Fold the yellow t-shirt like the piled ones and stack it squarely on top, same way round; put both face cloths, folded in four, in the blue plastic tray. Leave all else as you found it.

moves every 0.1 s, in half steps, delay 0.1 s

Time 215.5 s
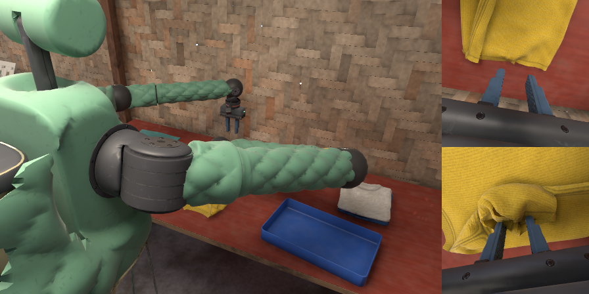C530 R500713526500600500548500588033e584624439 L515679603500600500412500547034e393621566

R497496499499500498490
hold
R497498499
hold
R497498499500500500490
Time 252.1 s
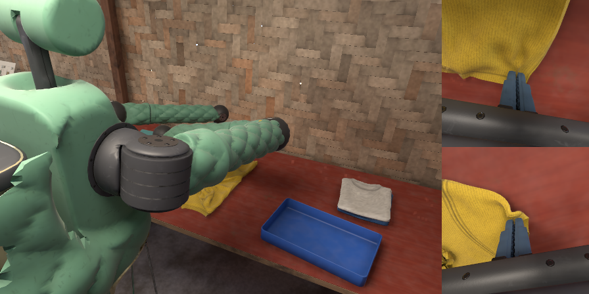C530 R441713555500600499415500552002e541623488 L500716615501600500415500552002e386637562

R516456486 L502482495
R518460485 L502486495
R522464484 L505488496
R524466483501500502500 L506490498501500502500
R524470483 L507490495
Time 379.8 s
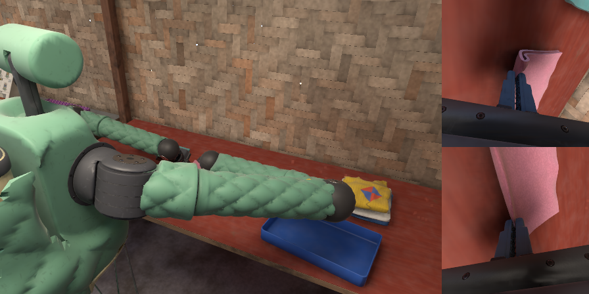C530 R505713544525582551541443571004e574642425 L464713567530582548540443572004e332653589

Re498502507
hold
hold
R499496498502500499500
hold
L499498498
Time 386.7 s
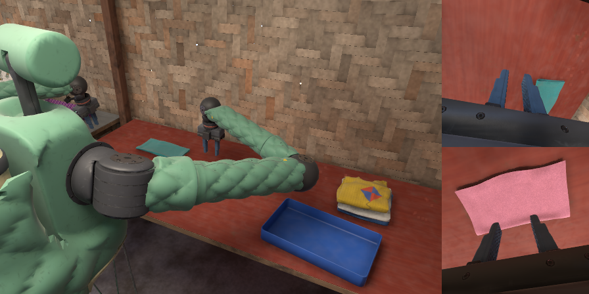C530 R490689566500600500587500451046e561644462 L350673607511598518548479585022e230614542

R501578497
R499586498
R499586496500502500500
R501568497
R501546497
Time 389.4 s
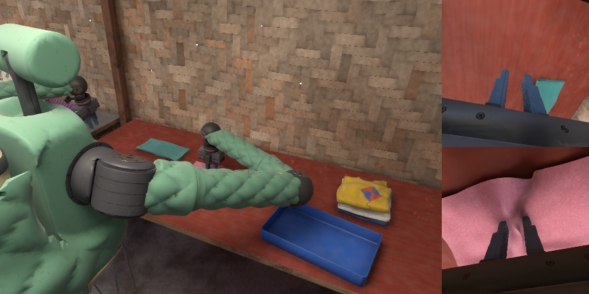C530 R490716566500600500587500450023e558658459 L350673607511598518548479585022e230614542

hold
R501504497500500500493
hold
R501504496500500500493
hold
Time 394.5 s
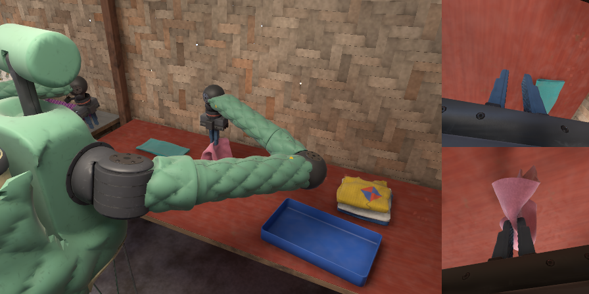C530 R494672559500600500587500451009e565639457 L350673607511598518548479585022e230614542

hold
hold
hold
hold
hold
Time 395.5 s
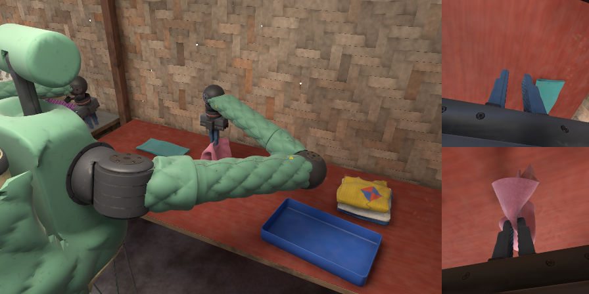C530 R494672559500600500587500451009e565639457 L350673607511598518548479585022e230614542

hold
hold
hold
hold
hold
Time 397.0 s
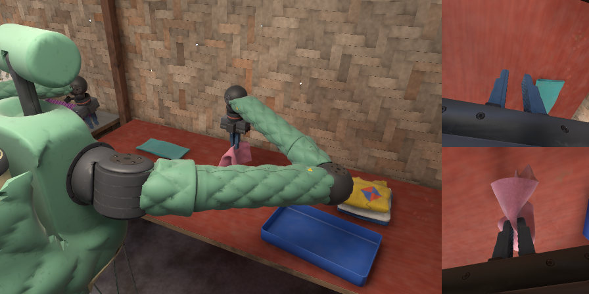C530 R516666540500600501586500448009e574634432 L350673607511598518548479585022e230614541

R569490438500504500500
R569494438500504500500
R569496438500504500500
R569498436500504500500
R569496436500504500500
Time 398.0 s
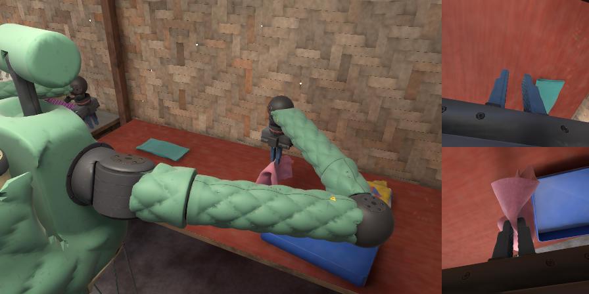C530 R553665508500600500582500443009e578626387 L350673607511598518548479585022e230614542

R569496436
R567496437499504498500
R568498434499504498500
R566498435500506500500
R563498438
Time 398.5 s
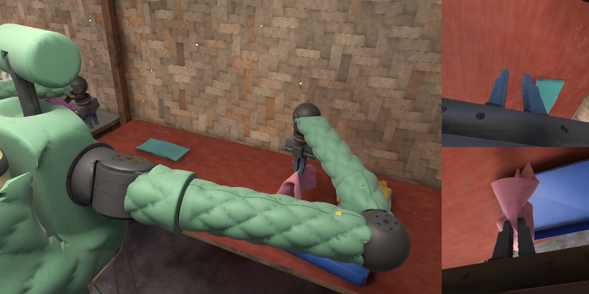C530 R571665491500600500580500440009e575621367 L350673607511598518548479585022e230614542

R552498448500504500500
R534496465
R519496483
hold
hold
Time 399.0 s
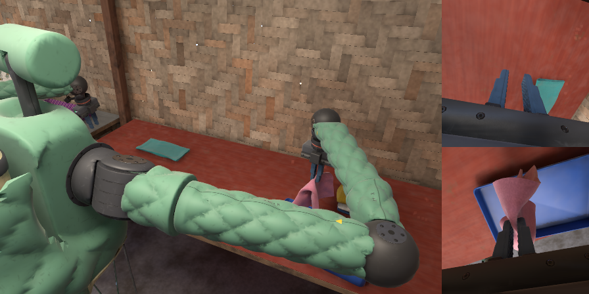C530 R581665482500600500579500438009e572617356 L350673607511598518548479585022e230614542

hold
R497496497
hold
R497496497
R496496499
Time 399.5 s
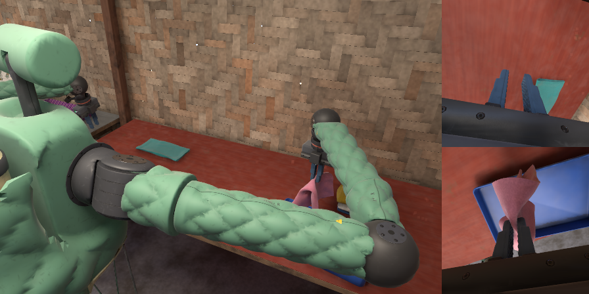C530 R581665482500600500579500438009e572617355 L350673607511598518548479585022e230614542

hold
R497496499
hold
hold
hold
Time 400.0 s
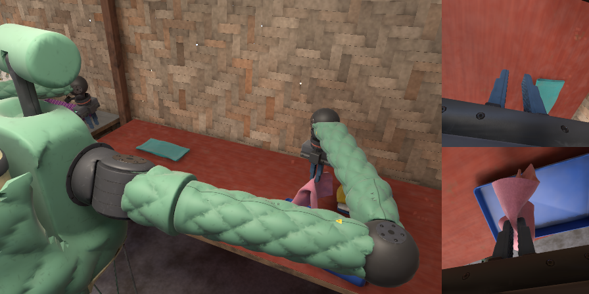C530 R581665482500600500579500438009e572617356 L350673607511598518548479585022e230614542

hold
hold
hold
hold
hold
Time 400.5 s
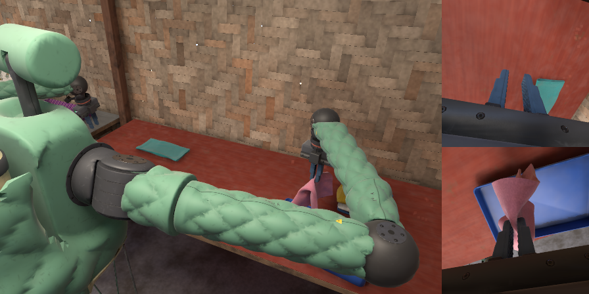C530 R581665482500600500579500438009e572617356 L350673607511598518548479585022e230614542

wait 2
R506496485
R515498469
R522498454
R528498446
R532498445
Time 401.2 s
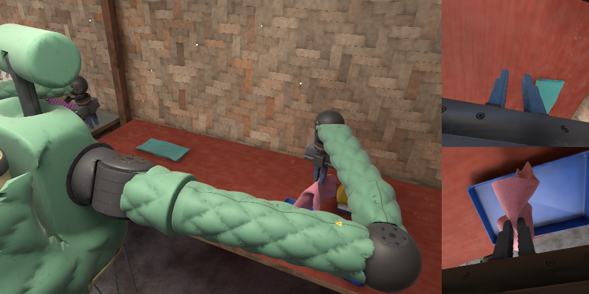C530 R583665477500600500579500438009e570615351 L350673607511598518548479585022e230614542

R530498445500500500500
R527498450
R528500452
R528502452500500500500
R528502452
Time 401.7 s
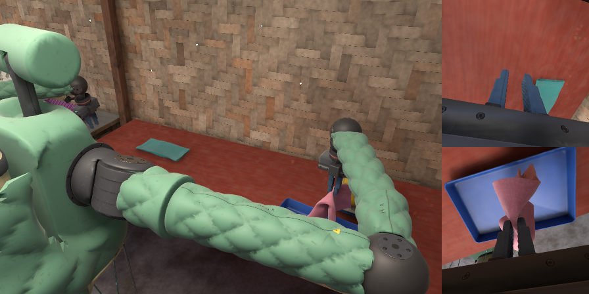C530 R592665463500600500579500439009e565610339 L350673607511598518548479585022e230614542

R527500457
R528500459500500500500e492498482
R526502464
R526502466499498498500
R526504466
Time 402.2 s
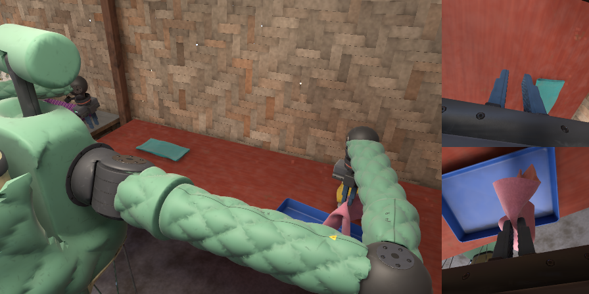C530 R599666452500600500579501439009e560607332 L350673607511598518548479585022e230614542

R527504467
R526504470500500500500
R526506472
R528512471
R528520476
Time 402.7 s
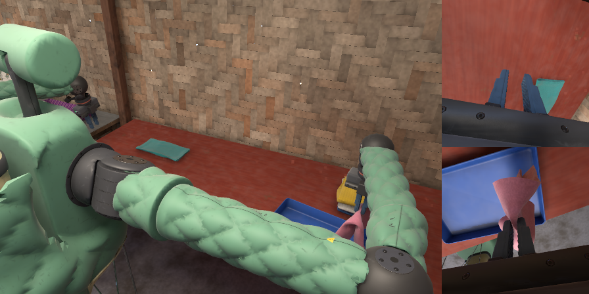C530 R607669444500600500580500440009e558605328 L350673607511598518548479585022e230614542

R528530478
R525540481
R513546487496500495500
R501544496494500489500
R491540505490500482500
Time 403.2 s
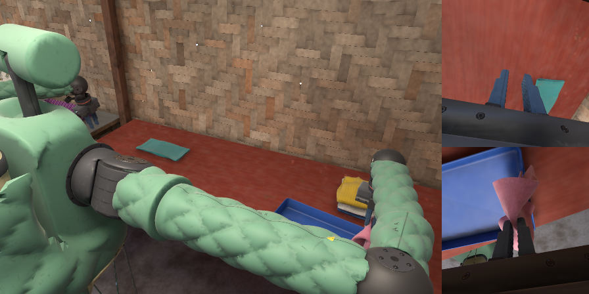C530 R614678439501600499580499440009e557604327 L350673607511598518548479585022e230614542

R482534510486500479500
R472530518484500478500
R469524519484500478500
R467522522485500482500
R467522522488500483500
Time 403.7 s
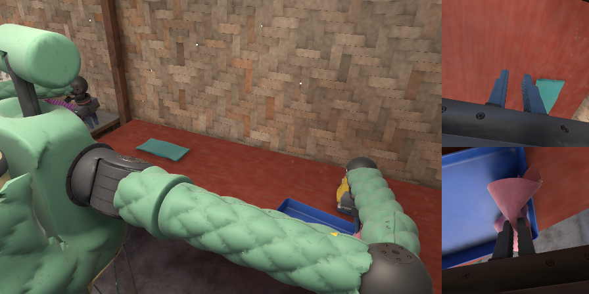C530 R609688442518598487578478442009e561607332 L350673607511598518548479585022e230614542

R467524522488500485500
R467526522488500485500
R467528522489500487500
R469528519489500487500
R469528519491500486500
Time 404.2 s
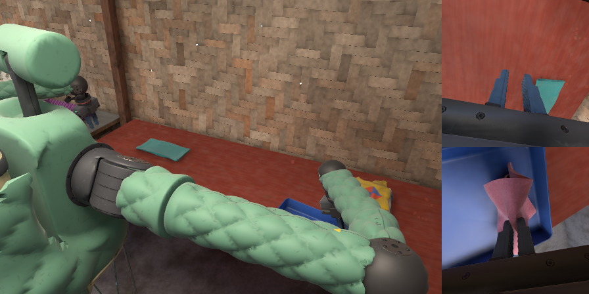C530 R601695448531592477574462445008e565612340 L350673607511598518548479585022e230614542

R472526518491500486500
R477522514492500490500
R484516510493500492500
R491508505
hold
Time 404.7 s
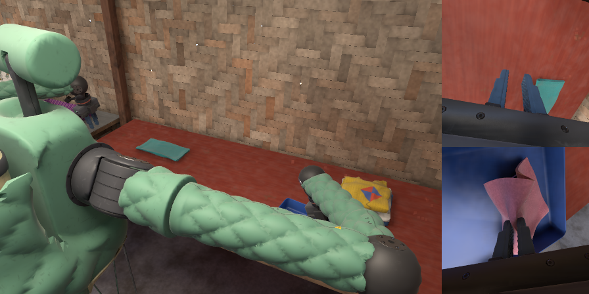C530 R595702453540587470570451448008e569619348 L350673607511598518548479585022e230614542

hold
hold
R499496498
hold
R502496499
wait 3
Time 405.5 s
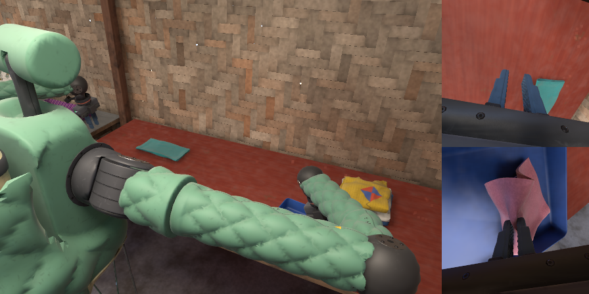C530 R595703453540587470569450448008e569619348 L350673607511598518548479585022e230614542

R494498502499500498500
R489500506498500494500
R484504508495500493500
R482506510495498493500
R482506510495498491500
R484508508493500492500
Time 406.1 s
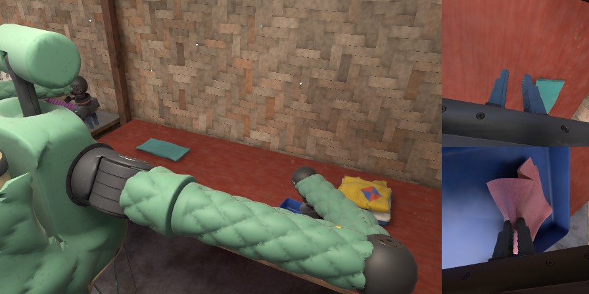C530 R592704455543584468568446450008e570621351 L350673607511598518548479585022e230614542

R486510507493500492500e511516532
R487512506495500493500
R491512505495500493500
R492518503496500495500
R494520502
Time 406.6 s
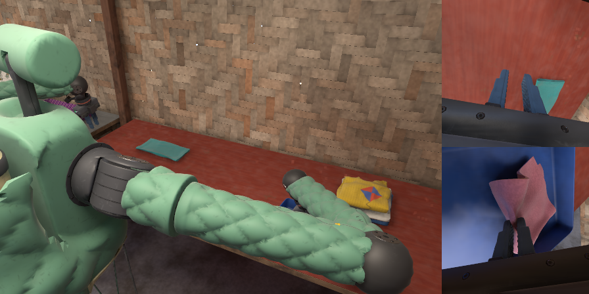C530 R589707457549580464564440453008e572625356 L350673607511598518548479585022e230614542

R497520499
R499516498
R499510498
hold
R499504498
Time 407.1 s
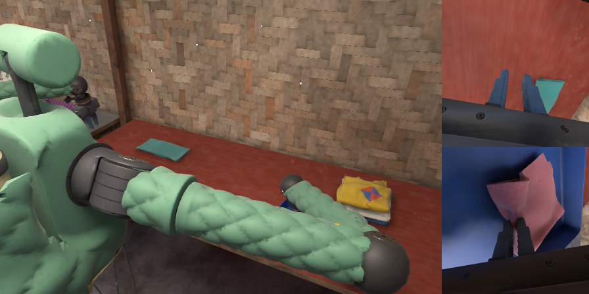C530 R588712457550579464563438453008e572627359 L350673607511598518548479585022e230614542

hold
hold
R498498501
R496496501501500502516
R496496501
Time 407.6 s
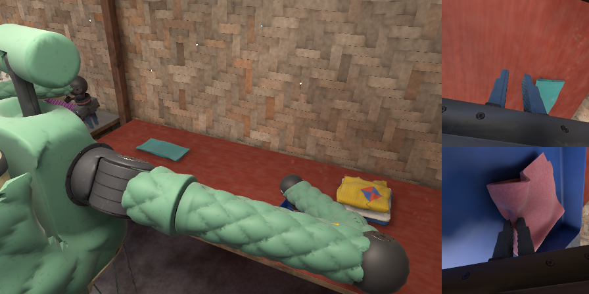C530 R588712458550579464563438453008e572627359 L350673607511598518548479585022e230614542

R496494501500500500500
R494492502
R494490502
R492488503
R491486503
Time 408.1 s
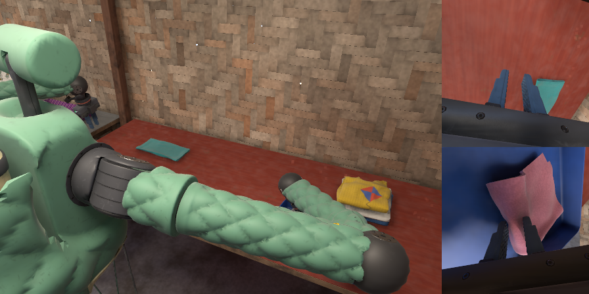C530 R587711458550579463563438453024e572627359 L350673607511598518548479585022e230614542

R489482506
R488478508
R484474510
R484474510
R489482506
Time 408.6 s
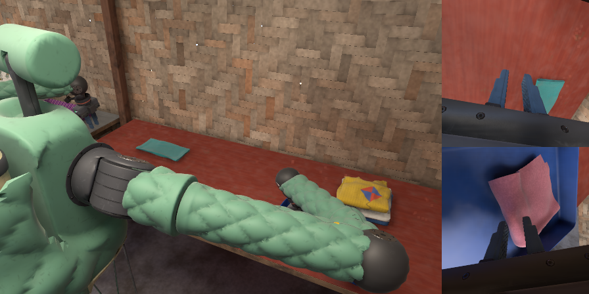C530 R584706460550579464563438453024e573627360 L350673607511598518548479585022e230614542

hold
hold
hold
hold
R501484504505500507506
R505472509511500513500
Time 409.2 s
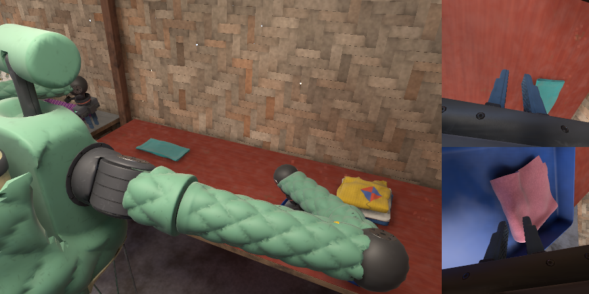C530 R583704461549579464564439453024e573627361 L350673607511598518548479585022e230614542

R512456515515500520500
R513448519519500523500
R514444521520500527500
R514444521520500527500
R514444521520500527500
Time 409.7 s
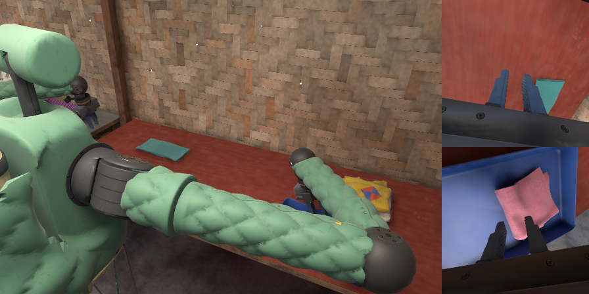C530 R586692466532592477574461446030e571621355 L350673607511598518548479585022e230614542

R514444521519500525500
R510454516515500520500
R506466511512500515500
R502482506
R500494500
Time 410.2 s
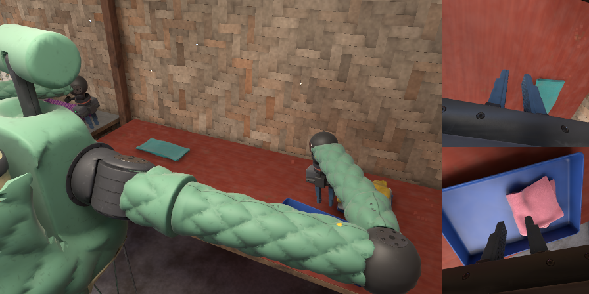C530 R589681471514598490579483442030e570617351 L350673607511598518548479585022e230614542

R499498498500500500500
hold
R501498496500500500496
R506498481501496502500
R514500461501494504500
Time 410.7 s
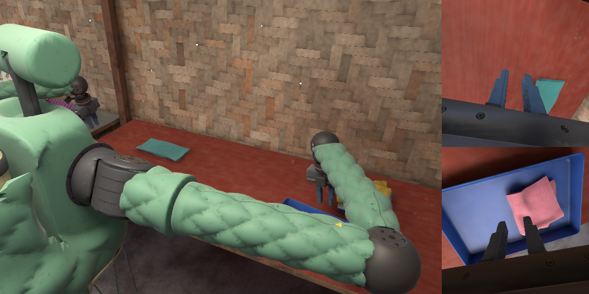C530 R590681471514599490580483442026e570617351 L350673607511598518548479585022e230614542

R525504443505490507500
R529508431505488509500
R529514431505486509500
R526520434505486509500
R524524441505486509500
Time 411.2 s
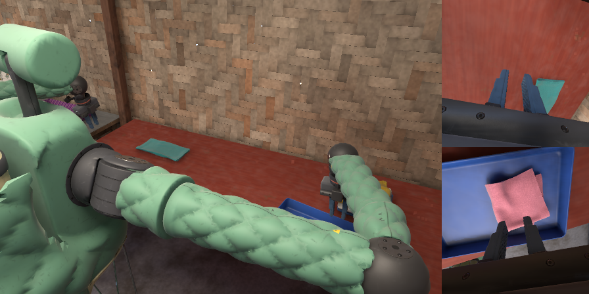C530 R596684455508600495586491450026e564610338 L350673607511598518548479585022e230614542

R523524443505486509500
R520528449505486509500
R517532452505486509500e486492477
R515538457504488505500e490498484
R513546459501490502500e495500491
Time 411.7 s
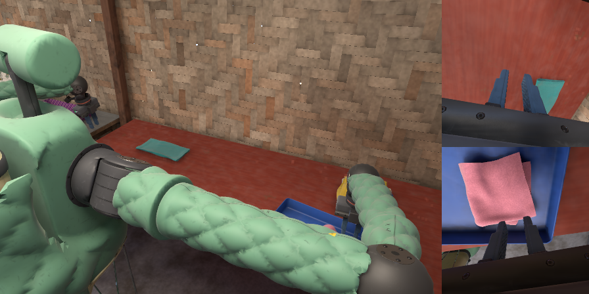C530 R602693442500600500592500461026e558604328 L350673607511598518548479585022e230615542

R511540471e500500500
R506532481500496500500e503506503
R501516491
hold
hold
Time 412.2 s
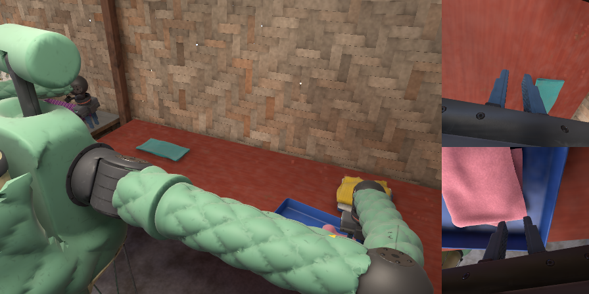C530 R604701436499600500594501465026e557604326 L350673607511598518548479585022e230614542

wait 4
R496496501
hold
hold
hold
R503508497
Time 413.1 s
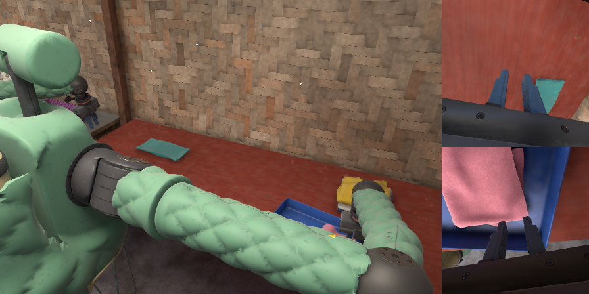C530 R604701436500600500594500465026e557604327 L350673607511598518548479585022e230614542

R505524496
R504538494
R504546494
R503540497
R499526498
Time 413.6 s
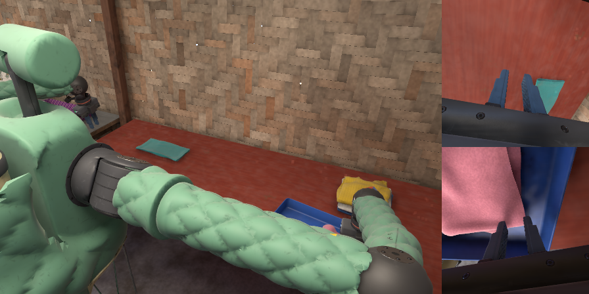C530 R606709436499600500594501465026e559606329 L350673607511598518548479585022e230615542

R497510499501500497500
hold
hold
hold
hold
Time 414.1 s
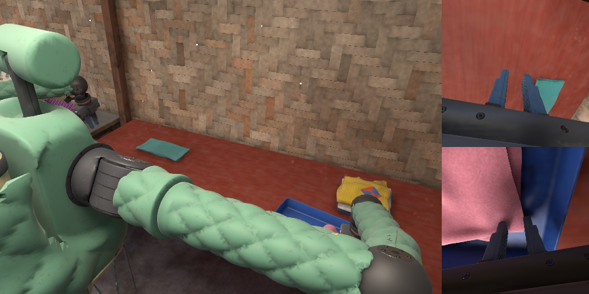C530 R606713435500600500594500465026e559606329 L350673607511598518548479585022e230614542

R500500500
R499502498
R497502499
R497502499
hold
hold
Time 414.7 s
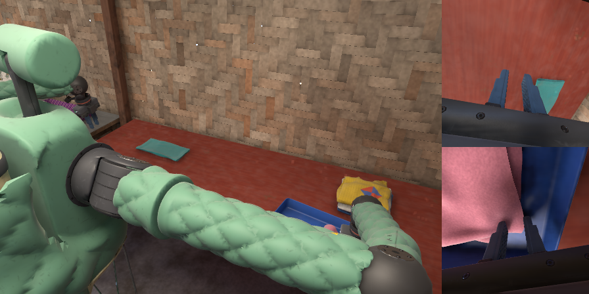C530 R606714435500600500594500465026e559606330 L350673607511598518548479585022e230614542

R497500499
R497502499500500500495
R496502499
R494502500500500500490
R494500500
R494500500500500500495
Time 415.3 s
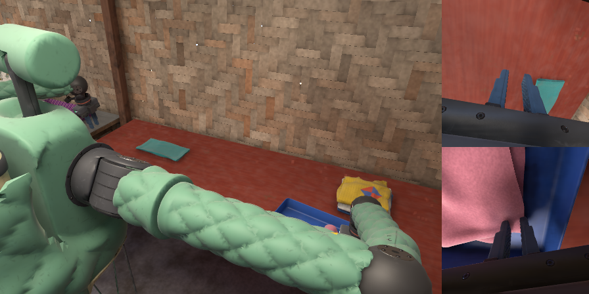C530 R605714436500600501594500465016e559606330 L350673607511598518548479585022e230614542

R494502500
R494502500500500500497
R492502501
R494502500497500499495
hold
